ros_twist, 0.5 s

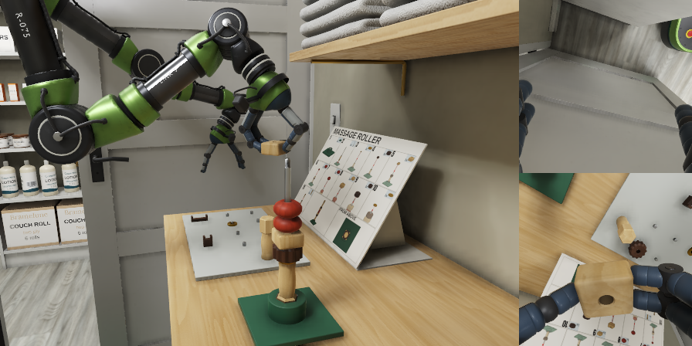R 504 -370 260, 19 9 -98, -41 91 0, 37, tips 0 -27 129, 12 26 131, -12 27 130. L 636 241 108, 0 0 -100, -100 0 0, 126, tips 0 75 145, 12 -74 147, -12 -74 147. Base. Camera 141 -995 378, 45 87 -22, 89 -46 -1

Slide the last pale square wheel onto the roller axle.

right_twist: {linear: {x: -0.073, y: -0.175, z: 0.077}, angular: {x: 0.00, y: 0.00, z: -0.73}}
right_gripper: {position: 0.023}
right_thumb: {thumb_x: 0.000, thumb_y: 0.000, thumb_z: 0.000}
right_index: {index_x: 0.000, index_y: 0.000, index_z: 0.000}
right_middle: {middle_x: 0.000, middle_y: 0.000, middle_z: 0.000}
left_twist: {linear: {x: 0.000, y: -0.001, z: 0.000}, angular: {x: 0.00, y: 0.00, z: 0.00}}
left_gripper: {position: 0.126}
left_thumb: {thumb_x: 0.000, thumb_y: 0.000, thumb_z: 0.000}
left_index: {index_x: 0.000, index_y: 0.000, index_z: 0.000}
left_middle: {middle_x: 0.000, middle_y: 0.000, middle_z: 0.000}
cmd_vel: {linear: {x: 0.000, y: 0.000}, angular: {z: 0.000}}
